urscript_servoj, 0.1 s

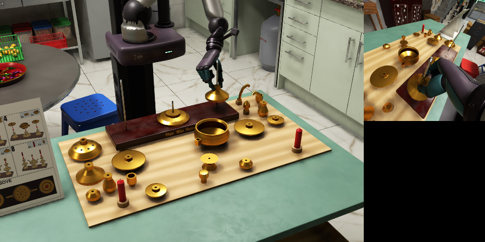R joints -90 45 -46 124 -30 29 159, 403 180 130, 40 13 -91, 34 -94 2, 12, tips 16 27 124, 16 62 126, 7 45 62, -11 43 56, -22 42 51. Torso joints 726. Base. Camera 1672 -467 809, -80 32 -50, 39 92 -3
servoj([-1.5753, 0.7776, -0.8034, 2.1648, -0.5298, 0.4981, 2.7741])
rq_move(224)
set_thumb([0.016, 0.027, 0.124])
set_index([0.016, 0.062, 0.126])
set_middle([0.007, 0.045, 0.062])
set_ring([-0.011, 0.043, 0.056])
set_little([-0.022, 0.042, 0.051])
set_torso([0.726])
set_base([0.000, 0.000, 0.0000])

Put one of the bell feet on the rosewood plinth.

servoj([-1.5930, 0.9396, -0.8124, 2.1488, -0.3717, 0.3878, 2.7175])
rq_move(255)
set_thumb([0.018, 0.049, 0.117])
set_index([0.019, 0.039, 0.117])
set_middle([0.007, 0.045, 0.063])
set_ring([-0.011, 0.043, 0.055])
set_base([0.000, 0.000, -0.0002])
